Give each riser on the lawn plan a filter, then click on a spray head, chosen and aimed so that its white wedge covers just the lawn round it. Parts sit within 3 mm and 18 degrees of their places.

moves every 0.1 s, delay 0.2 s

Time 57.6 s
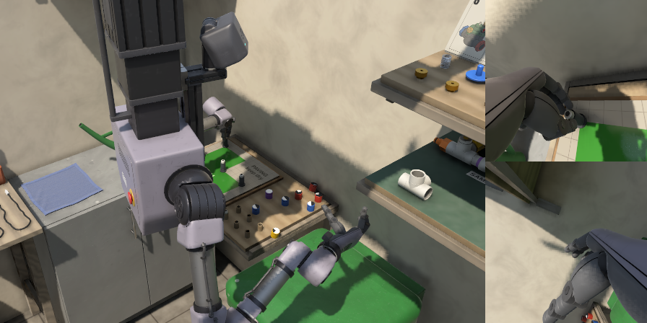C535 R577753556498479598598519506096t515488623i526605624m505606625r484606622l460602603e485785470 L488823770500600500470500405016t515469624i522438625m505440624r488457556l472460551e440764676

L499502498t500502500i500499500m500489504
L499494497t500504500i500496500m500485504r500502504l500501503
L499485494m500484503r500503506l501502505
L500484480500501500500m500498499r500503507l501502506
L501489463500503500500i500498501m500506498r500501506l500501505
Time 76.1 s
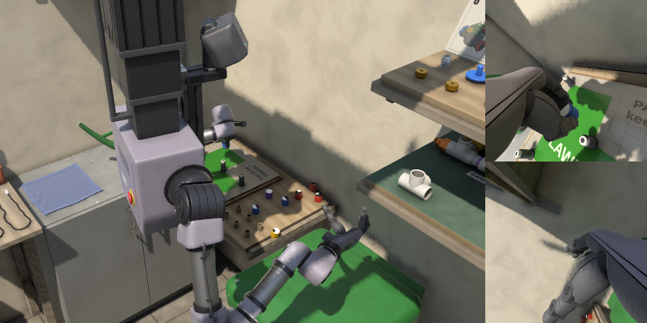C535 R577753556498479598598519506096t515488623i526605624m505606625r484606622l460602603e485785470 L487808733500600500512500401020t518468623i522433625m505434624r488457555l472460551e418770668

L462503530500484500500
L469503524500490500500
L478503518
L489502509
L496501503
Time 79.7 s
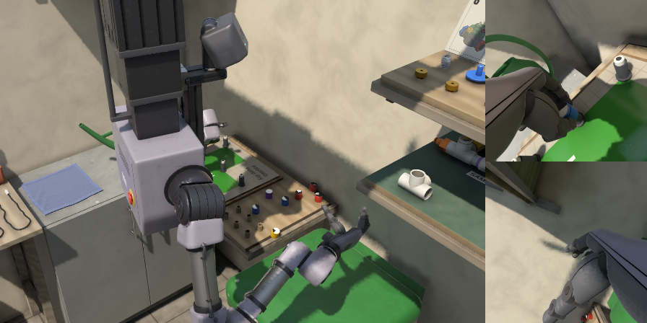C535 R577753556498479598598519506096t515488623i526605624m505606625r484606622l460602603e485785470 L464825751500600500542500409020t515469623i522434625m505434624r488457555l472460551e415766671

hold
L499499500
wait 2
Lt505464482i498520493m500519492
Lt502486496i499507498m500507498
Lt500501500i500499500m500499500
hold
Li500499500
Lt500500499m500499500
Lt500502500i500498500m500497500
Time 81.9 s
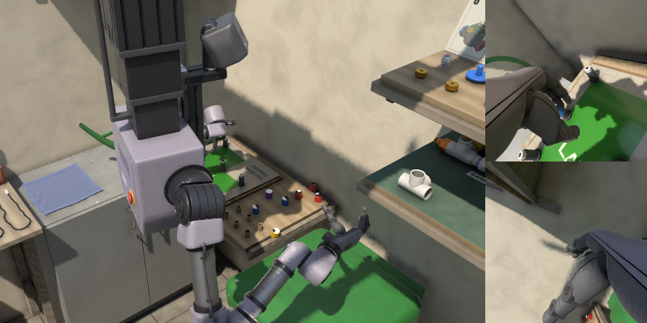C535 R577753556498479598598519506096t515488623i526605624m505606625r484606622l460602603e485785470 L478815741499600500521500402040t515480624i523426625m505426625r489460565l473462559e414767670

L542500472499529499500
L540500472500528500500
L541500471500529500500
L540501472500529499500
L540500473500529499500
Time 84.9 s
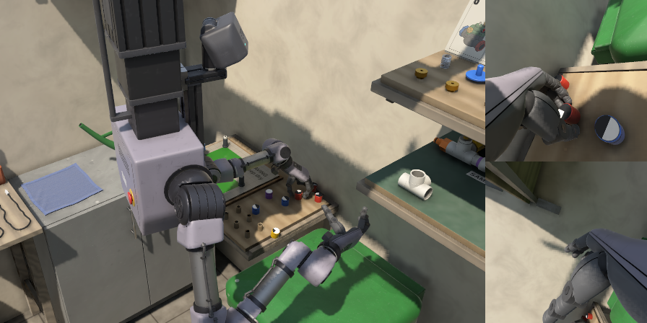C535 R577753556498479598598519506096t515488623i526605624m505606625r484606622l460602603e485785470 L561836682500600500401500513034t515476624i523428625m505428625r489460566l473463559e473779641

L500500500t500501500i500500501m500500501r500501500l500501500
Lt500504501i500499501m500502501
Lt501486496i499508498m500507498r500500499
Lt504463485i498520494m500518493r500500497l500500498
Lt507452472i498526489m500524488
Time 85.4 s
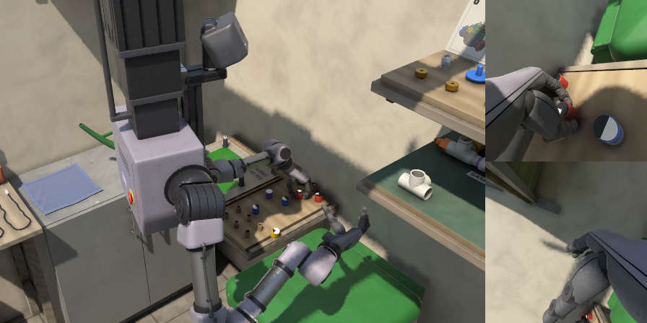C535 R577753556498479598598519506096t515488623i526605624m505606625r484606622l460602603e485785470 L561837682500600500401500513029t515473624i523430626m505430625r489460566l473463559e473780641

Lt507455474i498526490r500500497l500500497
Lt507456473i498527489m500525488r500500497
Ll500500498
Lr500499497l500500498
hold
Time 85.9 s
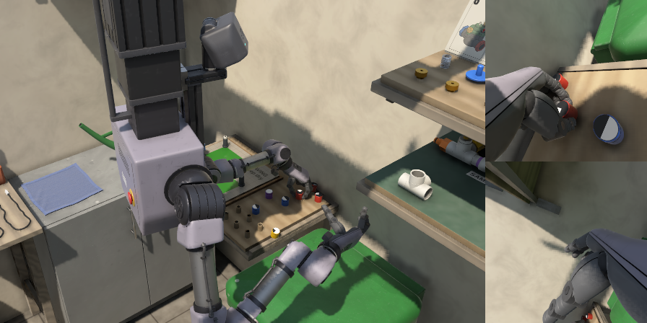C535 R577753556498479598598519506096t515488623i526605624m505606625r484606622l460602603e485785470 L561837682500600500401500513020t514467623i522432625m505432624r489460561l473463556e473780641

Lr500499497l500499498
L500494500
L500484500
L494473503500502500500t509456473r500499499l500499498
L486464506500505500500
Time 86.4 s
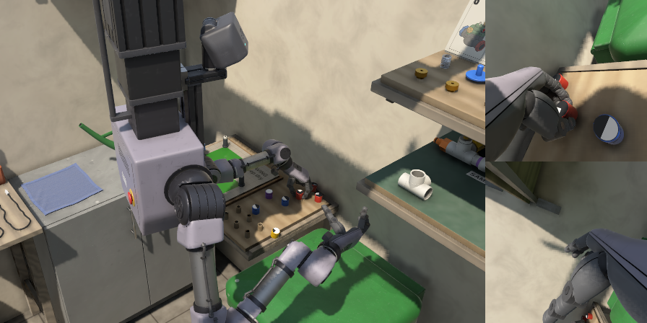C535 R577753556498479598598519506096t515488623i526605624m505606625r484606622l460602603e485785470 L561836682500600500401500513020t514467623i522432625m505432625r488459557l473462553e473780641

L474464511500509501500
L464468515499514501500
L456474518499517500500r500499500l500499499
L453480519499519500500
L451485519499519500500
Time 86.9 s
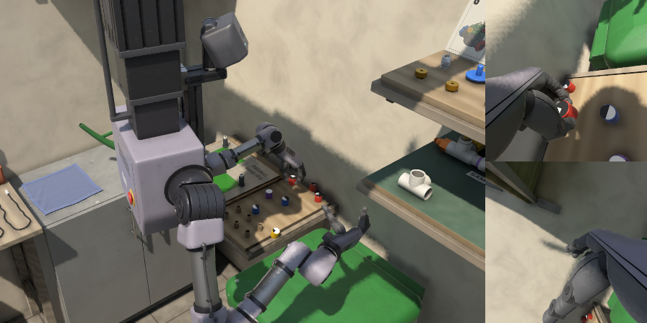C535 R577753556498479598598519506096t515488623i526605624m505606625r484606622l460602603e485785469 L549818687500600500404500528020t515467623i522432625m505432625r488458556l473461551e459779652

L450488520499519500500
L450490521499519500500
L450492521499519501500
L450493521500519501500
L449495521499519500500
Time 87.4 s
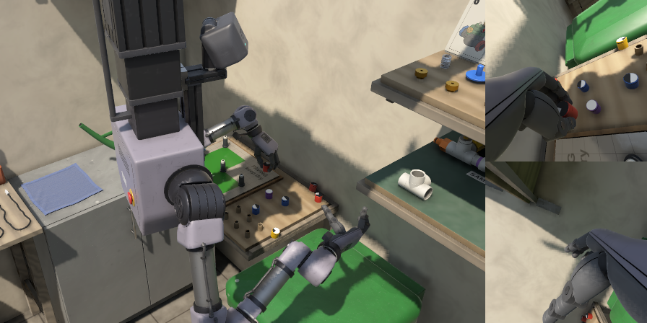C535 R577753556498479598598519506096t515488623i526605624m505606625r484606622l460602603e485785469 L526812697500600500417500556020t515467623i522432625m505432625r488457556l472460550e441772668

L449496521499519500500
L449496521499519500500
L449497520500519500500
L449498520500518501500
L450499520500518501500
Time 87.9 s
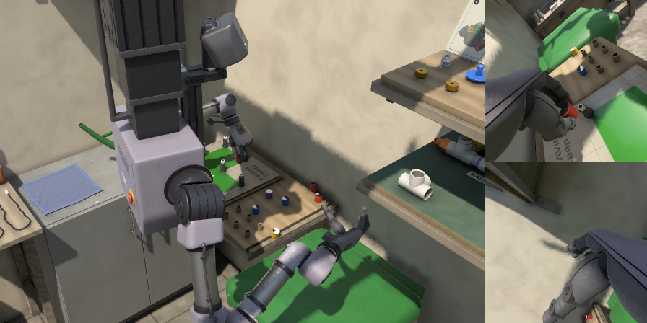C535 R577753556498479598598519506096t515488623i526605624m505606625r484606622l460602603e485785469 L500809708500600500441500581020t515467623i522432625m505432625r488457556l472460550e424757680

L449499520499519501500
L450499520499519500500
L450500520500518500500
L449501520500519501500
L449502520500519501500
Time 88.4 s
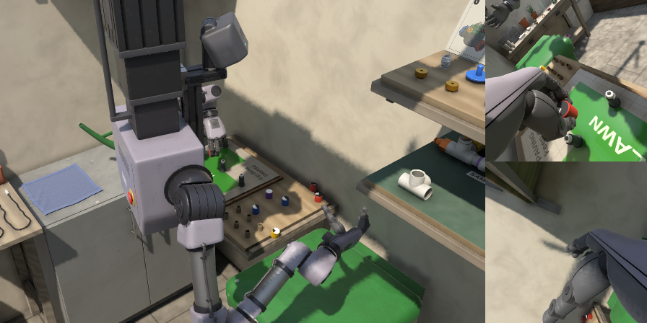C535 R577753556498479598598519506096t515488623i526605624m505606625r484606622l460602603e485785470 L473808718501600500472501596020t515467623i522432625m505432625r488457556l472460550e416746686

L451503519500517501500
L453503519501513501500
L461503516501508501500
L470504512500504501500
L481503508500502500500
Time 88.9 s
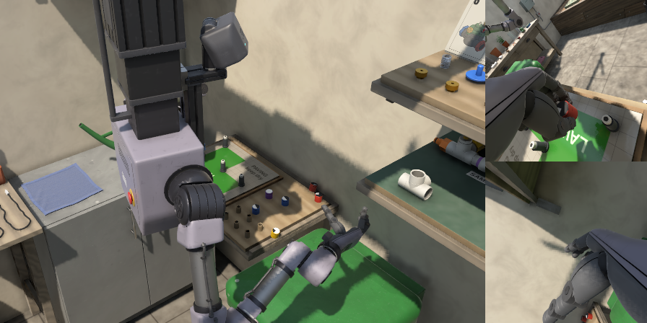C535 R577753556498479598598519506096t515488623i526605624m505606625r484606622l460602603e485785470 L447809729500600500502500600020t515467623i522432625m505432625r488457556l472460550e413741687

L492502503
hold
hold
hold
hold
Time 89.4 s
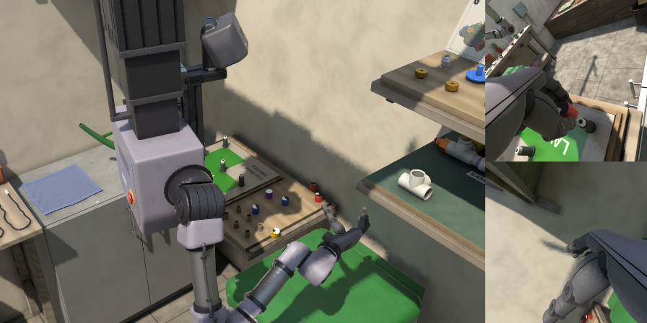C535 R577753556498479598598519506096t515488623i526605624m505606625r484606622l460602603e485785470 L438810733500600500506500600020t515467623i522432625m505432625r488457556l472460550e412740687

L500510502
L500520504
L501524502500500501500
L501522501
L500519501
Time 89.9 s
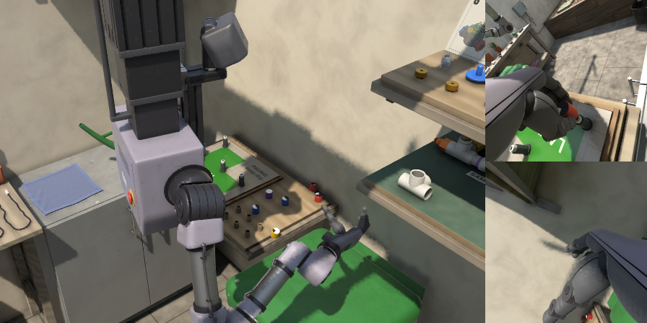C535 R577753556498479598598519506096t515488623i526605624m505606625r484606622l460602603e485785470 L438816734500600500506500600020t515467623i522432625m505432625r488457556l472460550e419747686

L500516500
L501513499
L501510498
L500508498
Lt509457473i498528489m500526487
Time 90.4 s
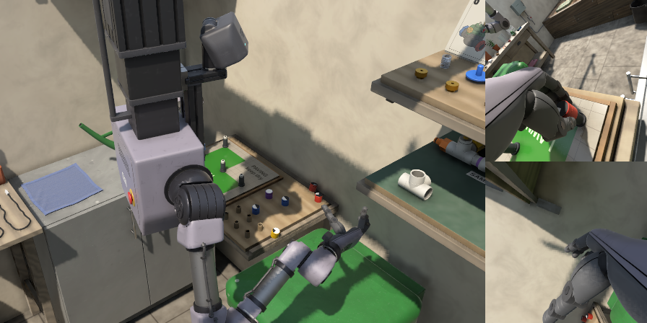C535 R577753556498479598598519506096t515488623i526605624m505606625r484606622l460602603e485785470 L438823734500600500506500600020t515467623i522432625m505432625r488457556l472460550e426751685

hold
hold
L500509497
L501513496
L501516495t507456473i498527490m500524489
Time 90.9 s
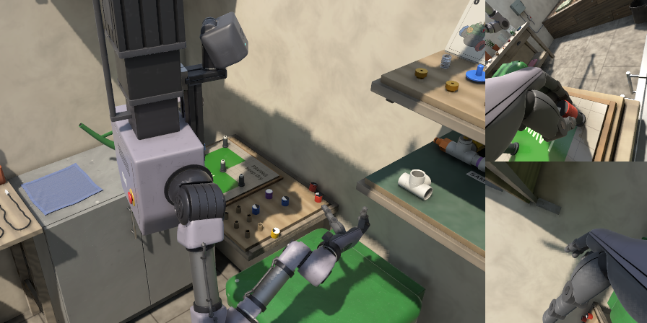C535 R577753556498479598598519506096t515488623i526605624m505606625r484606622l460602603e485785470 L438824734499600500506500600020t515467623i522432625m505432624r488457556l472460550e426751684

L501515494
hold
hold
L500511495
L500507497
L499503498
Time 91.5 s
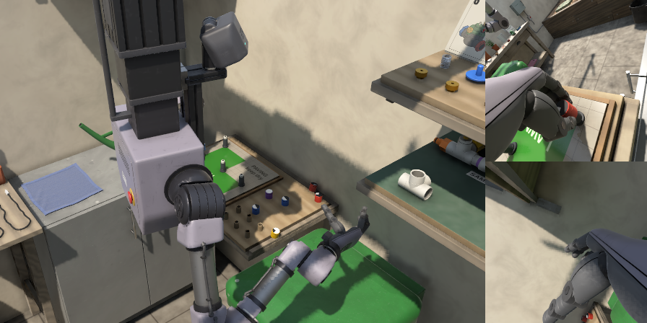C535 R577753557498479598598519506096t515488623i526605624m505606625r484606622l460602603e485785470 L438825734499600500506500600020t516466623i522432625m505432624r488457556l472460550e428752684

L499500499
L499500500
hold
hold
hold
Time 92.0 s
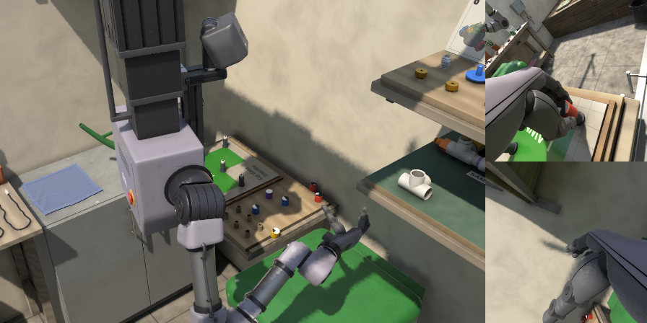C535 R577753556498479598598519506096t515488623i526605624m505606625r484606622l460602603e485785470 L438824734500600500506500600020t515466623i522432625m505432625r488457556l472460550e427752685

Lt503475490i499514496m500513495
Lt501500500i500501500m500501500
Lt500501500i500499500m500499500
hold
Lt500500499i500499500m500499500
hold
L500494500t500505500i500495500m500495500r500500501l500500501
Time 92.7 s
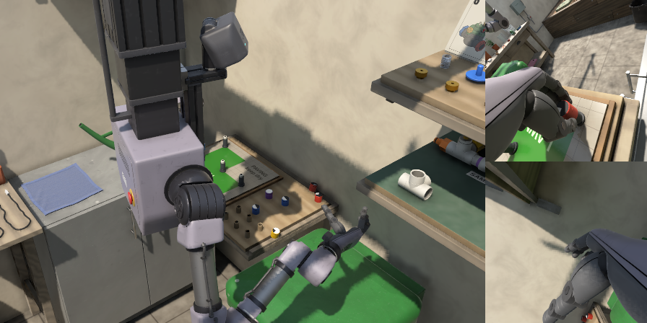C535 R577753556498479598598519506096t515488623i526605624m505606625r484606622l460602603e485785470 L438824734499600500506500600025t515469623i523429625m505430625r488457556l472460550e427752684

L500483500t500512501i501492500m500492500r500502505l500501504
L508478498500500499500i500495500m500494500r500501505l501502506
L523480491500499498500t500506501i500499500m500498500r500501505l501502506
L538487485499497497500i500502500m500502500r500501505l500501505
L546493481499496496500i500503500m500503500
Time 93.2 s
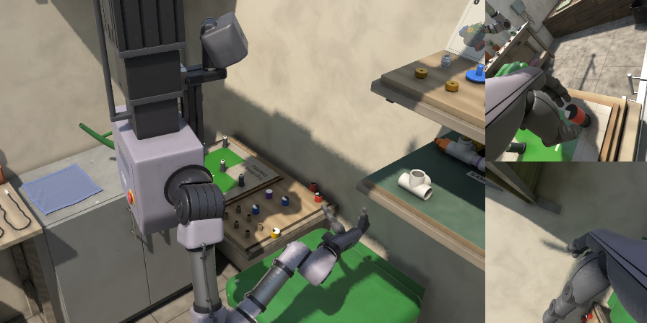C535 R577753556498479598598519506096t515488623i526605624m505606625r484606622l460602603e485785470 L442817732500600501505499600043t515481624i523423625m505423625r488458561l473462556e419748685

L551497480500494494500m500503500r500501503
L551499480500493492500
L551500480500492491500
L550500481500492492500
L551500481500492492500
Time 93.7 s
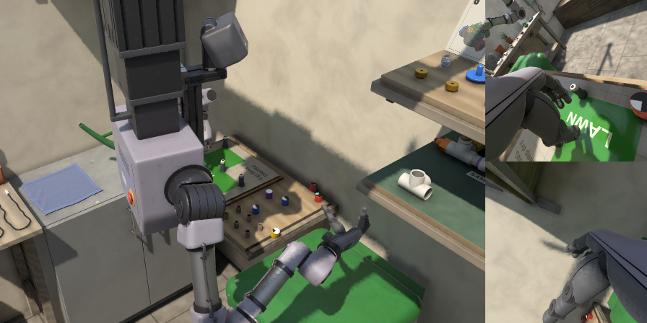C535 R577753556498479598598519506096t515488623i526605624m505606625r484606622l460602603e485785470 L468815722510599501495499600040t515481624i523426625m505426625r489460566l473462559e419750684

L552500480501493492500
L551500480501493492500
L552500480501492491500
L551501480501492492500
L550501481502493492500
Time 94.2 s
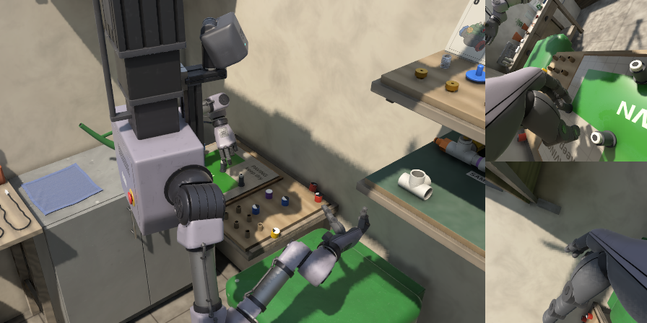C535 R577753556498479598598519506096t515488623i526605624m505606625r484606622l460602603e485785470 L493815712522597504482500598040t515481624i523426625m505426625r489460566l473462559e423756681

L551501480502493492500
L551501480503492492500
L550502480503492493500
L551502479503493493500
L551502479503493492500
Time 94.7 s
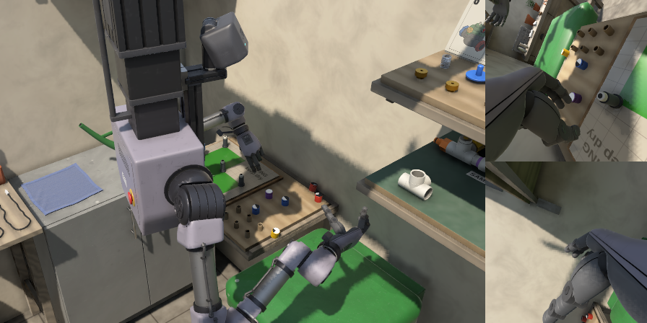C535 R577753556498479598598519506096t515488623i526605624m505606625r484606622l460602603e485785470 L520815702534593511469500595040t515481624i523426625m505426625r489460566l473462559e434767673

L551502479503493492500
L550503480503492493500
L550504480503492494500
L551505479504493493500
L551506479504493493500
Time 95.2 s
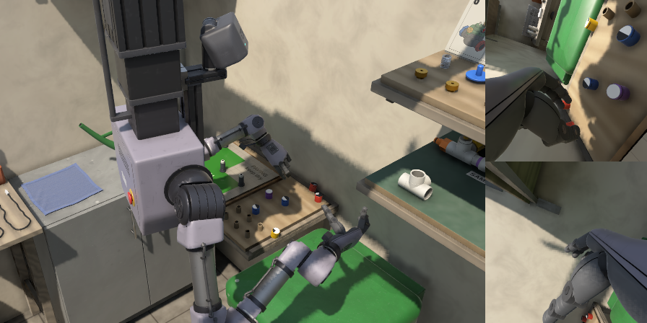C535 R577753556498479598598519506096t515488623i526605624m505606625r484606622l460602603e485785470 L550816690544587522455500589040t515481624i523426625m505426625r489460566l473462559e455778657

L549507480504494494500
L546507482503495496500
L540508484502496497500
L530508488
L519507492
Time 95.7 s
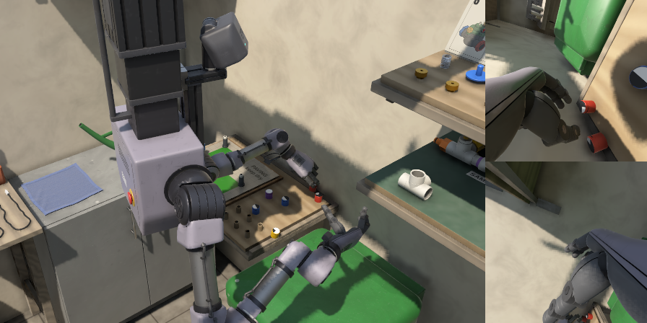C535 R577753556498479598598519506096t515488623i526605624m505606625r484606622l460602603e485785470 L573819681549582530447500585040t515480624i523426625m505426625r489460566l473462559e471779644

L508503497
hold
hold
hold
L500511500
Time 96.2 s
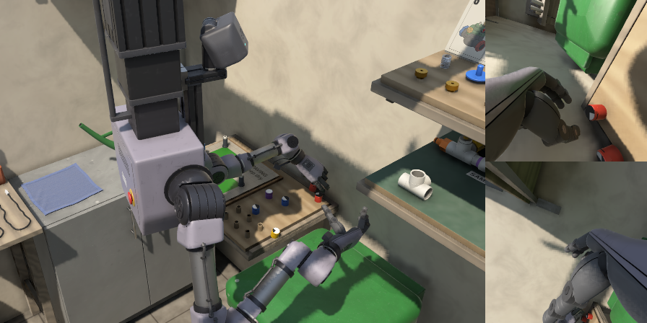C535 R577753556498479598598519506096t515488623i526605624m505606625r484606622l460602603e485785470 L580822678549581531446500584040t515480624i523426625m505426625r489460566l473462559e479776640

L500523500501500500500
L499530499
L499528499t500499500i500502500m500501500
L499522500t500496500i500504500m500503500
L500515501t500488498i499507499m500506499r500500499
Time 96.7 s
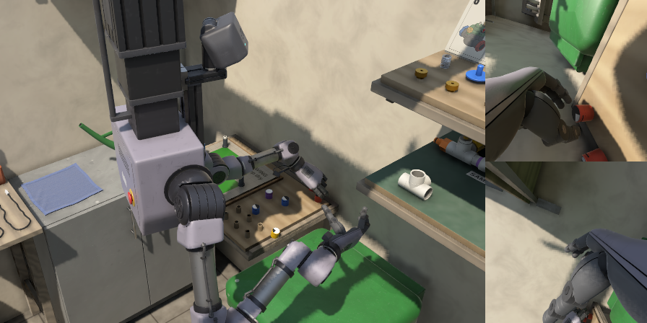C535 R577753556498479598598519506096t515488623i526605624m505606625r484606622l460602603e485785470 L580831678549581532446500584040t515480624i523426625m505426625r489460566l473462559e480776640

Lt499500500i500501500m500501500r500500501
L500502500t500501500i500501500r500500501
Lt500503501i500499500m500499501
Li500501500m500501501
Lt500497500i500504500m500505500r500500499
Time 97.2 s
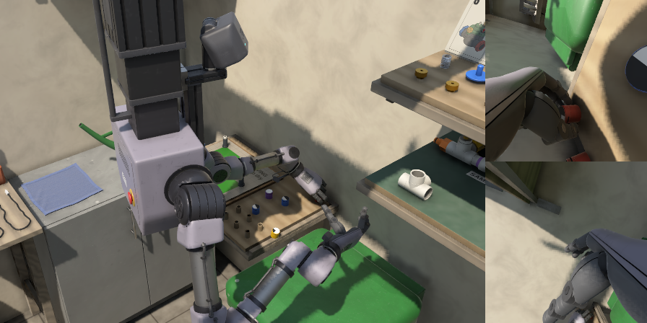C535 R577753556498479598598519506096t515488623i526605624m505606625r484606622l460602603e485785470 L580836678549581532446499584032t515477624i523430625m505429625r489460567l473462559e481774641

Lt500493500m500505500
Lt500496500i500505500m500505500
Lt500501500i500501500m500505500
Lt501490498i500505499m500505498
Lt503469489i499514495m500513494r500500498l500500498
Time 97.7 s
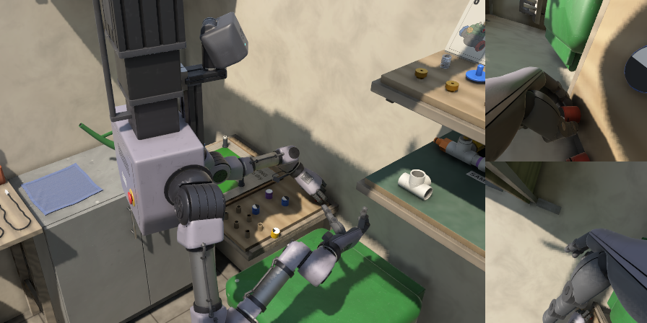C535 R577753556498479598598519506096t515488623i526605624m505606625r484606622l460602603e485785470 L580836678549581532446499584026t515475625i522434626m505435626r489460566l473462559e481775640

Lt506452476i498523491m500520489r500500497
Lt507450471i498526489m500524487r500500497l500500497
Lt508451471i498528488m500525486r500500497
Lm500526486r500500497l500500498
Lt509453473i498527489r500500497l500500498
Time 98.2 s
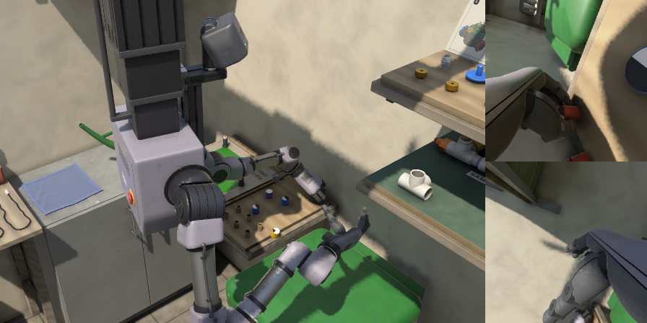C535 R577753556498479598598519506096t515488623i526605624m505606625r484606622l460602603e485785470 L580836678549581532446499584020t513470624i522435625m505435625r489460562l473462556e481775640

Lt509455476i498525490m500524488r500499497l500500498
L500499500t509455475r500499497l500499498
L497494496t510452472i498527488m500526486l500499498
L492489490t509452471r500499498l500499498
L485491481i498528488
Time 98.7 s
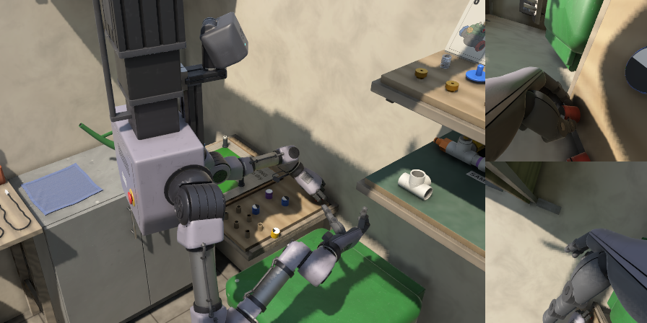C535 R577753556498479598598519506096t515488623i526605624m505606625r484606622l460602603e485785470 L580836678549581532446499584021t514471624i522435625m505435625r488459558l473462553e481775640

L481496475
L479500473t509452471r500499499l500499499
L480502474
L484507480
L490511487t507462482i498522492m500520490
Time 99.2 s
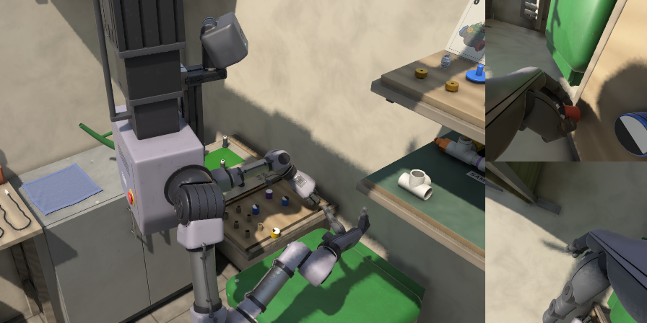C535 R577753556498479598598519506096t515488623i526605624m505606625r484606622l460602603e485785470 L571832667549581532446499584020t514470624i522435625m505435625r488458556l472461551e470784632

L496509494t502486496i499508498m500507497
Lt499500500i500499500m500500501
Lt499500500m500499500
Lt500500499
Lt500500499i500499500m500500499
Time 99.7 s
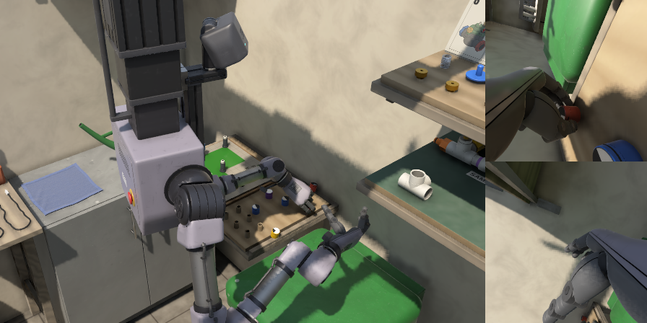C535 R577753556498479598598519506096t515488623i526605624m505606625r484606622l460602603e485785470 L567836662549581532446499584025t514473624i522433626m505434626r488457555l472460551e464788627

Lt500502499i500498499m500498499
Lt500506500i501494500m500494500r500501503l500501503
Lt501505501m500494500r500502506l500502505
Lt501502501i500497500m500497500r500502508l501502505
Li500501500m500501500r500501506l500501505
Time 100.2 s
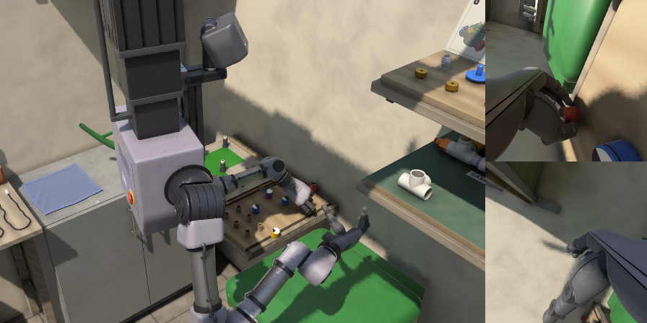C535 R577753556498479598598519506096t515488623i526605624m505606625r484606622l460602603e485785470 L567836662549581532446499584035t514478624i523428625m505428625r488459559l473462554e464787627

Li500502500r500501504
hold
Ll500500501
Lr500500501l500500501
L500498500t500502500i500498500m500498500
L500491500i500497500m500497500
L500483500499500500500t500502500
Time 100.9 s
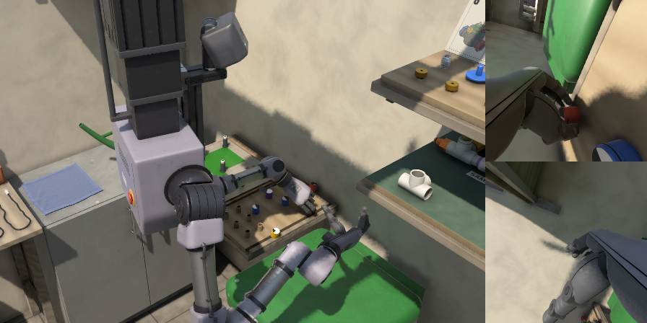C535 R577753556498479598598519506096t515488623i526605624m505606625r484606622l460602603e485785470 L567836662549581532446499584034t515478624i523429625m505429625r489460565l473463559e464787627

L501480501496499505500i500499500
L502479501493498511500
L503482502489497516500
L503487502487497519500
L503490503486497520500
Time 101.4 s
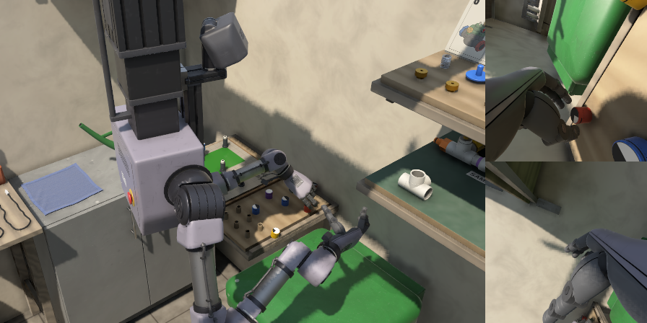C535 R577753556498479598598519506096t515488623i526605624m505606625r484606622l460602603e485785470 L567827662540587527444500583039t515480624i523426625m505426625r489460566l473463559e470784630

L504490502486497519500
L503490501486497518500
L503490501487497517500
L502493501492498511500
hold
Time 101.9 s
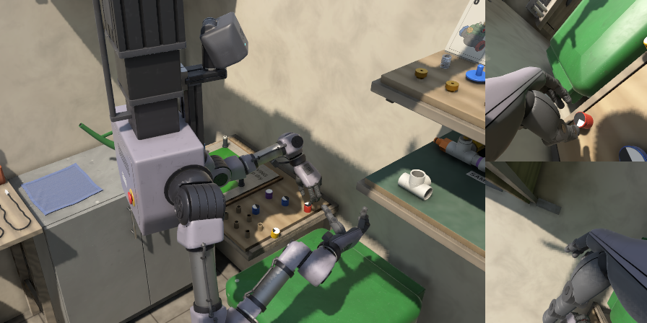C535 R577753556498479598598519506096t515488623i526605624m505606625r484606622l460602603e485785470 L567823662510599507440500580039t515480624i523426625m505426625r489460566l473463559e483774637

hold
hold
L501512502
L502524502
L501532501
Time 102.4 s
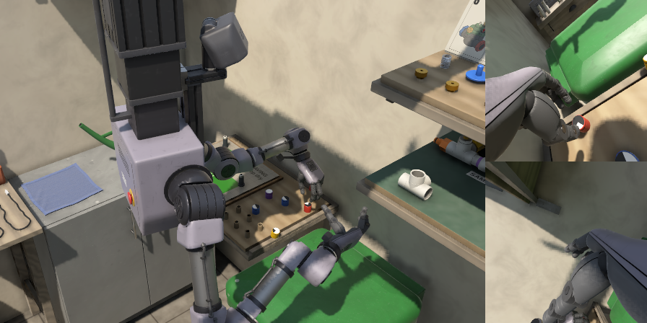C535 R577753556498479598598519506096t515488623i526605624m505606625r484606622l460602603e485785470 L567821662500600500439500579039t515480624i523426625m505426625r489460566l473463559e488769640

L501531500t500498500i500502500m500502500
L500523501t500496500
L500514501t501483497i499508499m500508498r500500498l500500498
L500507500t500499500i500502500m500502500r500499500l500500501
Lr500500501l500500501
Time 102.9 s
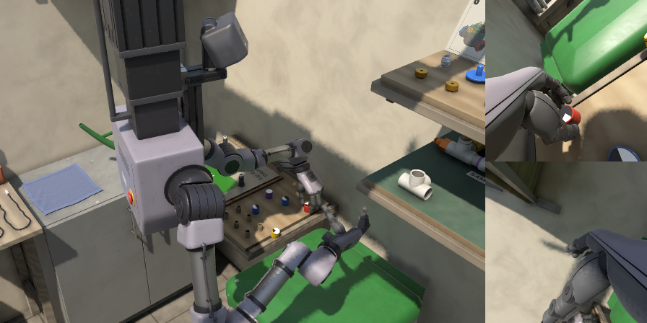C535 R577753556498479598598519506096t515488623i526605624m505606625r484606622l460602603e485785470 L568835663500600500439500579036t515478624i523428625m505428625r489460566l473463559e492766641

Lt500507501r500500501l500500501
Lt500500501i500501500m500501500
Lt500495500i500505500m500505500
Lt500494500
Lt500494500i500505500m500505500
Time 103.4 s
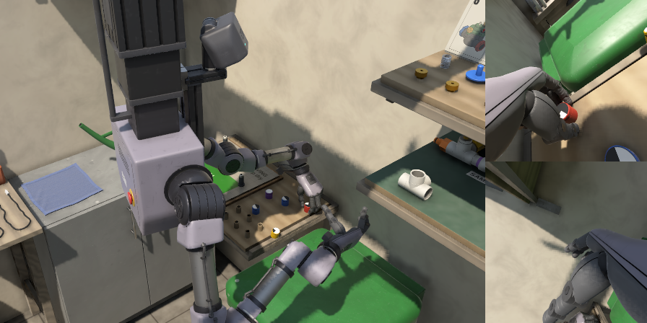C535 R577753556498479598598519506096t515488623i526605624m505606625r484606622l460602603e485785470 L568837663500600500439500579032t515477625i523430625m505430625r489460566l473463560e492765641

Lt500498500i500501500m500501500
Lt502479493i499510497m500510496r500500499l500500498
Lt505460482i498519493m500519491r500500497
Lt507450470i498526488m500526486l500500497
Lt507452471i498526488r500500497
